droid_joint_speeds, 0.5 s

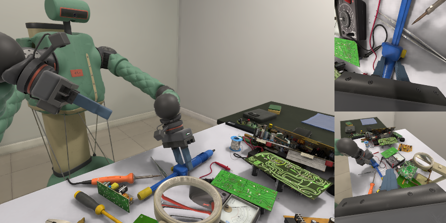R joints 46 44 -5 95 -102 83 -39, 883 -466 272, 62 57 -54, 76 -60 23, 0. L joints 69 1 -65 69 42 -85 136, 949 -215 22, 42 -10 -90, -88 20 -44, 28. Torso joints 493. Camera 1201 -722 413, -51 79 -33, 84 54 1

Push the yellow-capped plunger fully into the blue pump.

[-0.01, -0.03, -0.04, 0.01, -0.04, -0.04, 0.01, 1.00, 0.02, 0.01, 0.09, 0.05, 0.04, -0.05, 0.05, 1.00, 0.000]
